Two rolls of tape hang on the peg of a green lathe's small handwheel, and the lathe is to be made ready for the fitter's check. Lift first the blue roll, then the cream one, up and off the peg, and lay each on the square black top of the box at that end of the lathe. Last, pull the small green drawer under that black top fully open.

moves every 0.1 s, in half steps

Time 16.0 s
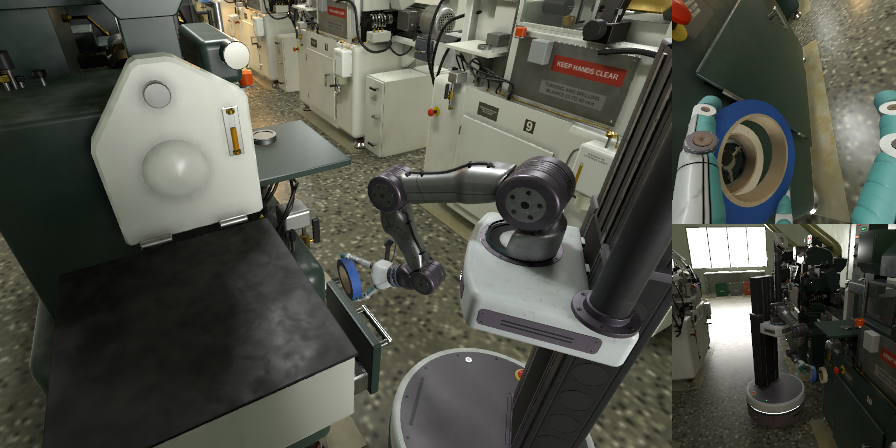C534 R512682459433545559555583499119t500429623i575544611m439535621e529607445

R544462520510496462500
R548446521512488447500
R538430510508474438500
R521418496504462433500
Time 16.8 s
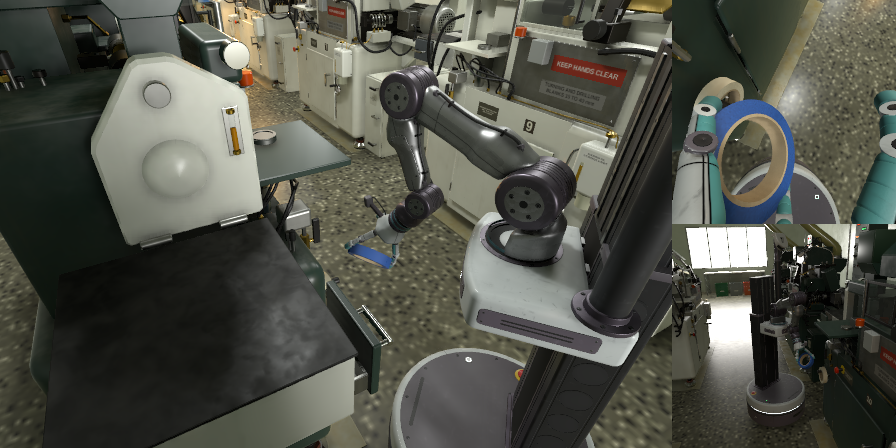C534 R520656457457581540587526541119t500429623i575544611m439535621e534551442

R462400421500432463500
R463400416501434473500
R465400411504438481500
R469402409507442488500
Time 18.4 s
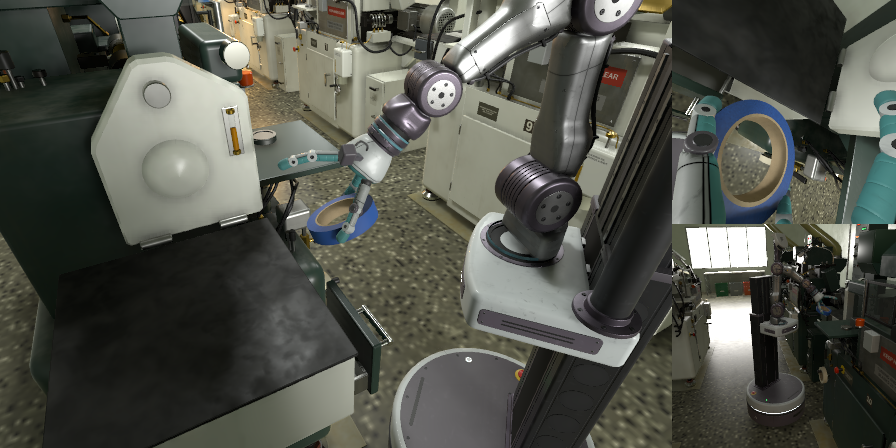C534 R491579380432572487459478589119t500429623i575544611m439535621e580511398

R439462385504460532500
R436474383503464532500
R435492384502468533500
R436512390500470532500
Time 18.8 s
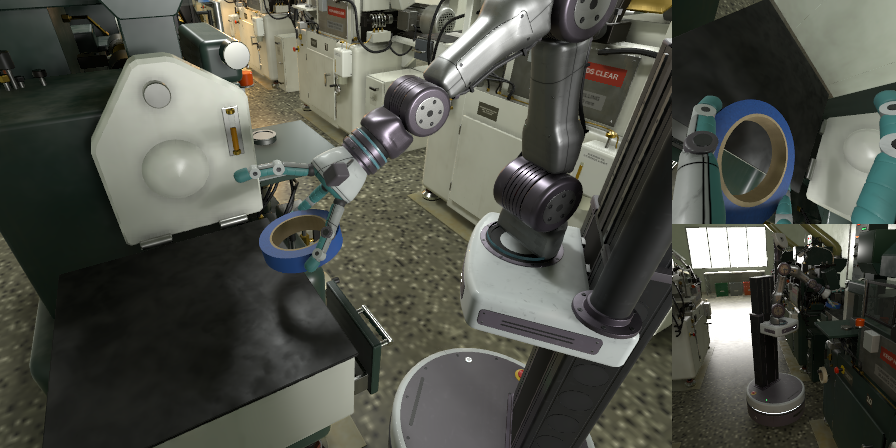C534 R480573360424559472445466577119t500429623i575544611m439535621e568513393

R448538413500478525500
R465556441499486518500
R484552468
R496542486
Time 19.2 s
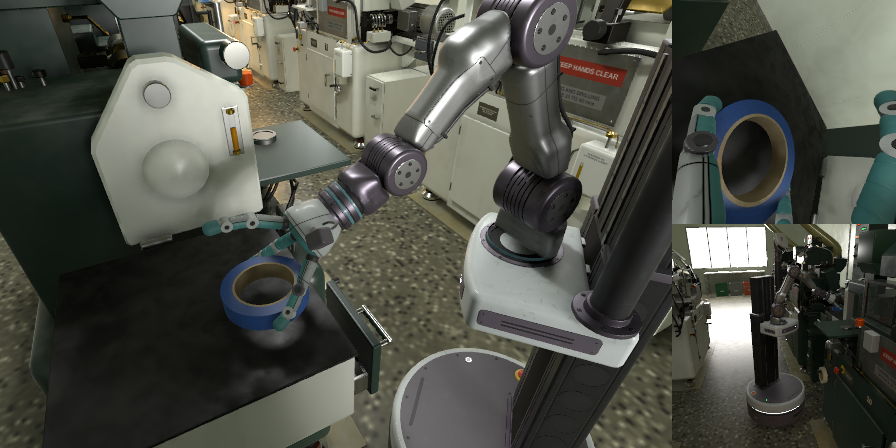C534 R470582344420547462441457569119t500429623i575544611m439535621e554518385

R502532497
R500526500
R500514500
hold
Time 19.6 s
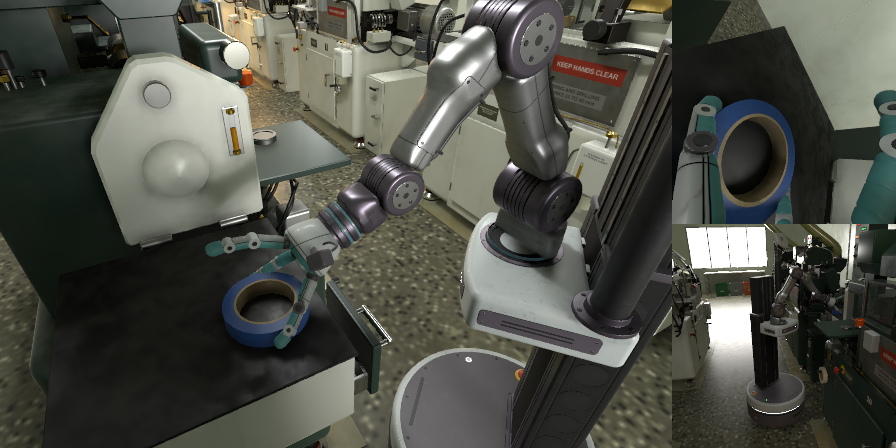C534 R470588343420546461441457569119t500429623i575544611m439535621e551520383

R501500503500500500500
R501500503
Rt500495497m495503497
Rt500480486m485508490
Rm483510489
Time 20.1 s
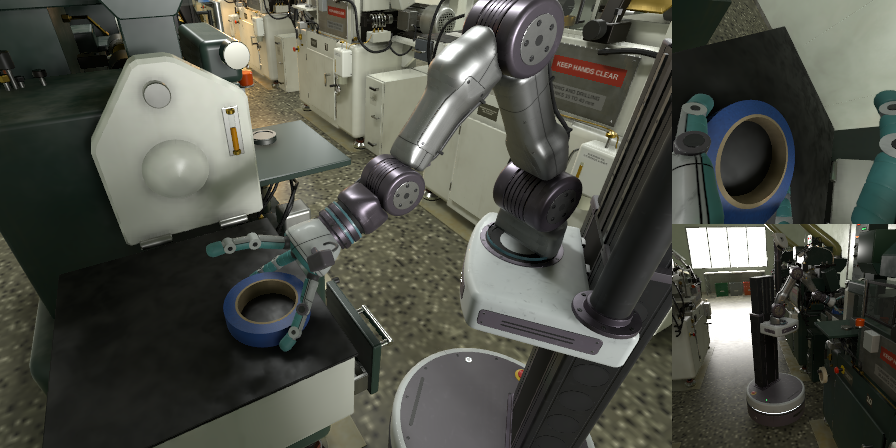C534 R470588343421546461441457568119t500418616i575544611m431540617e551520383

Rm486508490
Rt500496497m494503495
Rt500503503m499501499
Rt500505504m503498502
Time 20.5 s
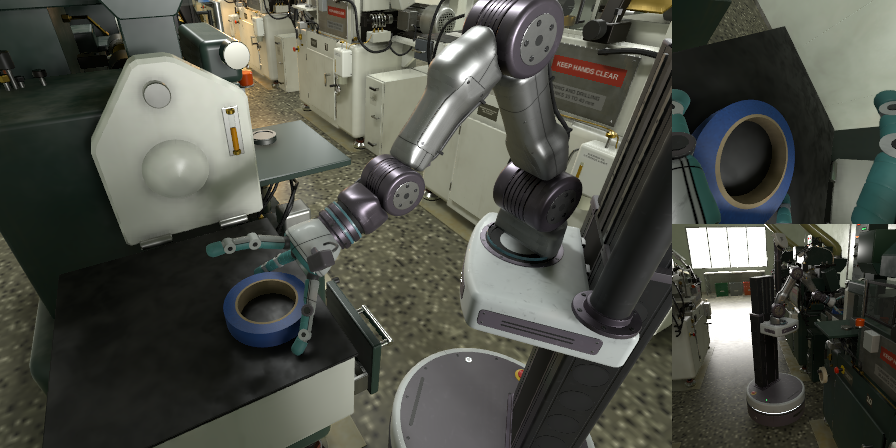C534 R470588343420546461441457568119t500412611i575544611m423545611e551520383

Rt500504504m506497505
Rm507496506
Rt500501501
hold
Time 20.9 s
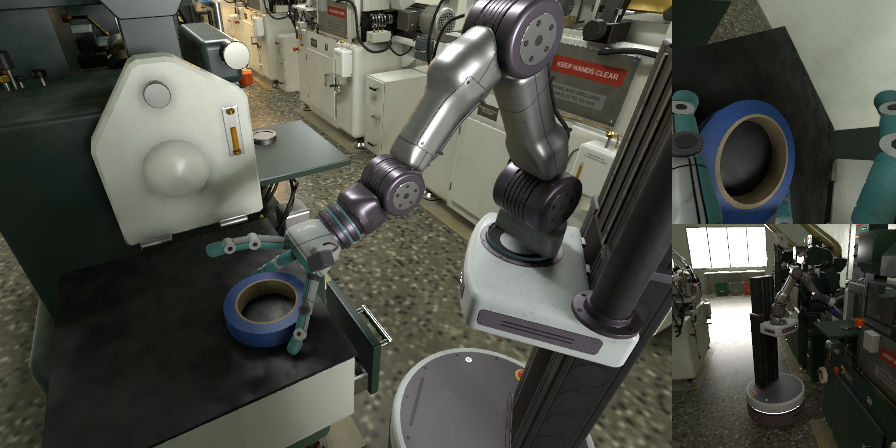C534 R470588343420546461441457568119t500415614i575544611m429541616e551520383

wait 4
R500498504
hold
hold
hold
R509484508
R518466513
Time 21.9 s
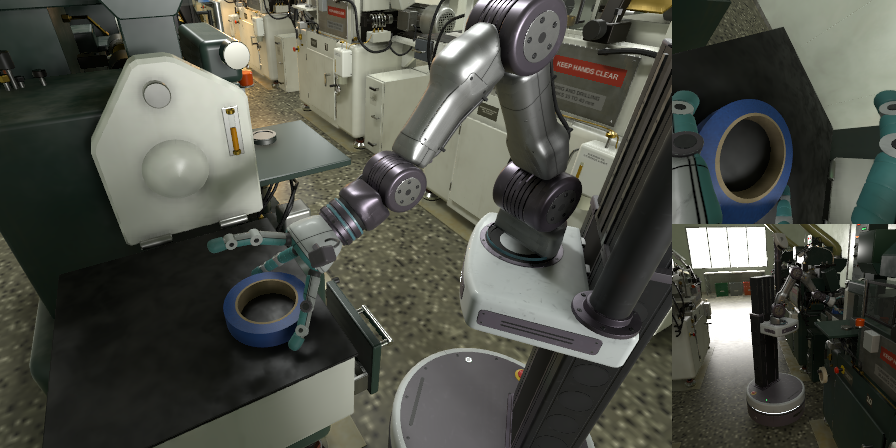C534 R471586343420546461441457568119t500415614i575544611m430540617e552520383

R526454515
R531448518
R540440530498504496500
R550438549494510490500
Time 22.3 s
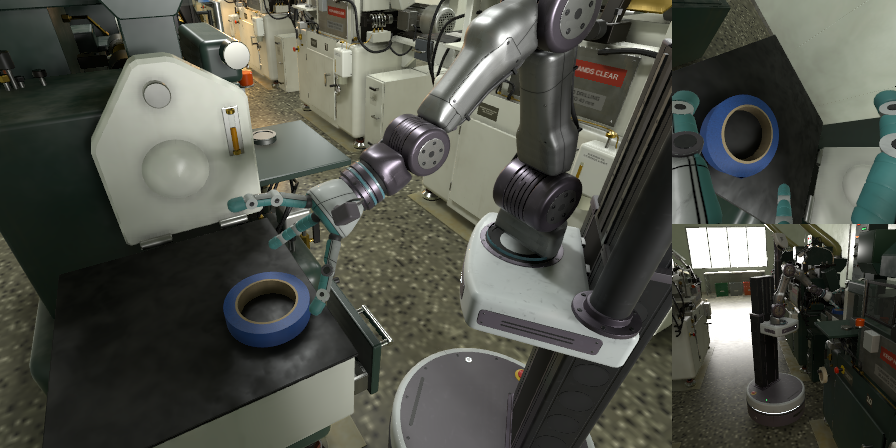C534 R478575348420547462442459570119t500415614i575544611m430540617e563514389

R562454577487522479500
R571476602480536470500
R569500618476546466500
R564518622474554465500
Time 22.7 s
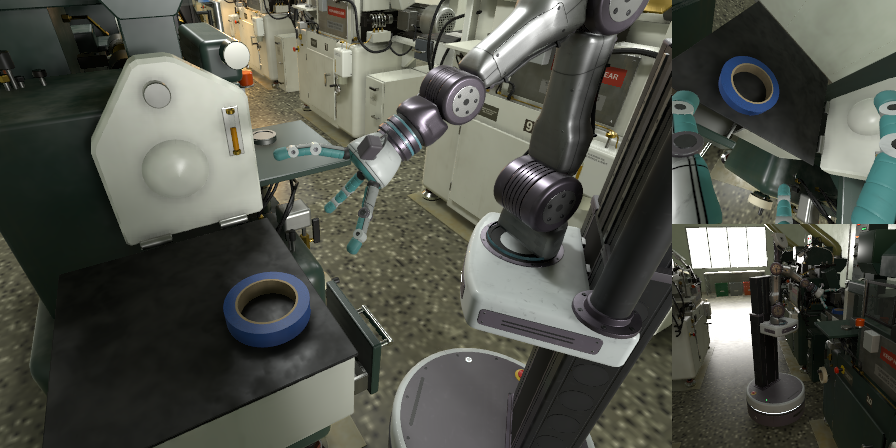C534 R493571369423559475457481588119t500415614i575544611m430540617e583511398

R559528623474560465500
R556534624473564466500
R555542626472570468500
R554546627471576470500
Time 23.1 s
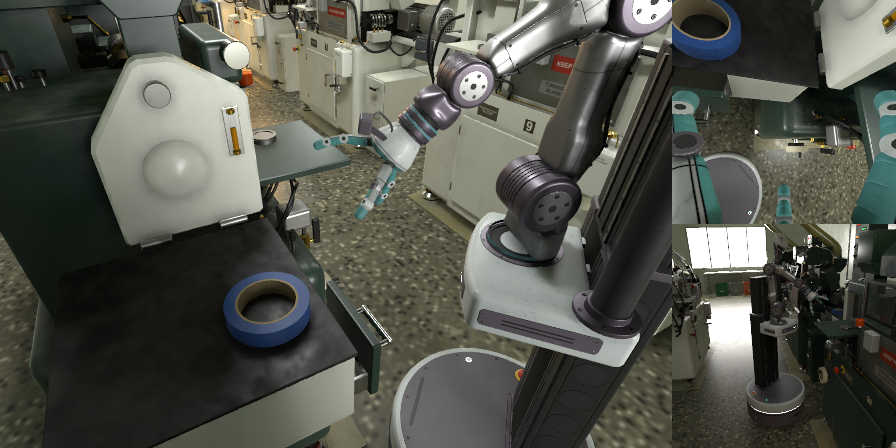C534 R503578390431572494494503600119t500415614i575544611m430540617e594512399

R550550625471580474500
R548556626472582477500
R546562625472584480500
R543568626474584485500
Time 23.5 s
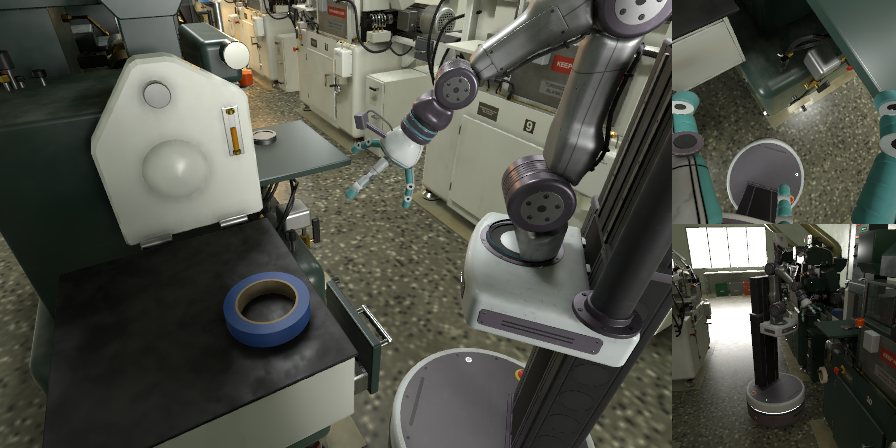C534 R514591417448584515557521579119t500415614i575544611m430540617e591512396

R540576624476580489500
R536582622479576493500
R530590616481570496500
R526598612486564501500
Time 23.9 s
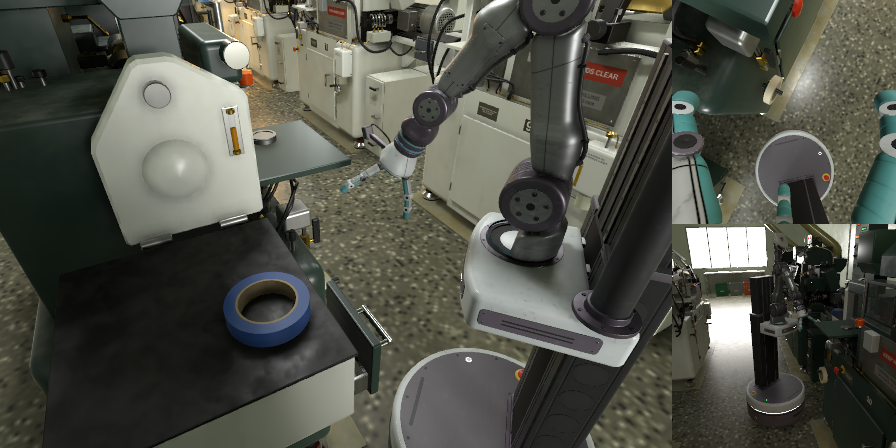C534 R519606437462589524587526542119t500415614i575544611m430540617e573512404

R521604604490556506500
R521610597495550509500
R519618587501544514500
R518624577506542522500
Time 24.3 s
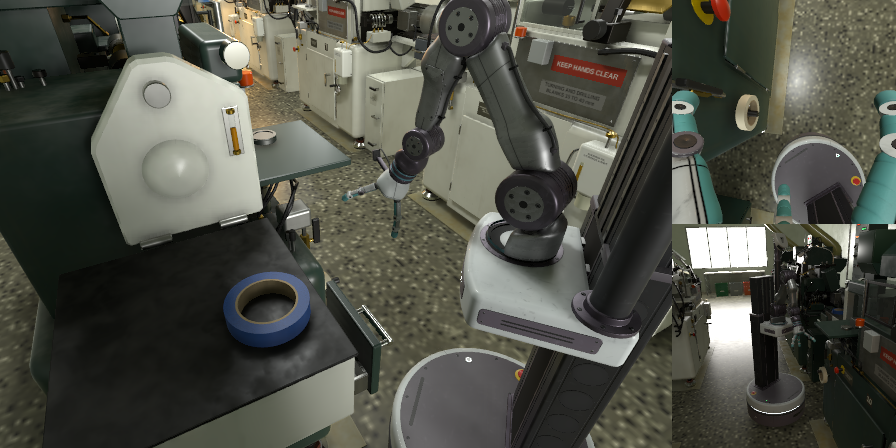C534 R522632458466588534594535503119t500415614i575544611m430540617e553523426

R517628563514538529500
R516632548517534535500
R509634524522528542500
R502634501526522547500
